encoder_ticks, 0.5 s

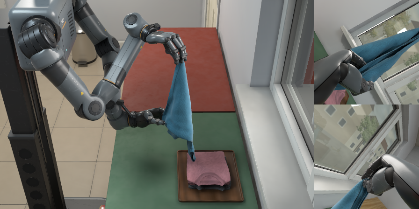R joints 26 9 -37 113 -57 -103 57, 550 -153 509, 50 -44 -75, 56 -49 66, 0, tips 16 46 120, 24 58 125, 6 59 124, -13 54 121. L joints 34 5 -84 77 110 73 26, 500 -185 260, 60 -77 21, -79 -62 0, 18, tips 17 -29 123, 25 -64 125, 6 -64 125, -14 -65 121. Torso joints 918. Base. Camera 507 -1435 1224, -3 81 -58, 100 2 -1
2349,2149,1626,3336,1401,872,2692,0,16,46,120,24,58,125,6,59,124,-13,54,121,2438,2101,1095,2919,3296,2881,2341,18,17,-29,123,25,-64,125,6,-64,125,-14,-65,121,918,0,0,2048

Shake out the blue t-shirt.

2349,2149,1626,3336,1401,872,2692,0,20,63,112,23,43,119,6,53,121,-13,53,121,2441,2094,1099,2909,3297,2877,2343,13,17,-32,123,25,-62,125,6,-63,125,-14,-60,121,918,0,0,2048
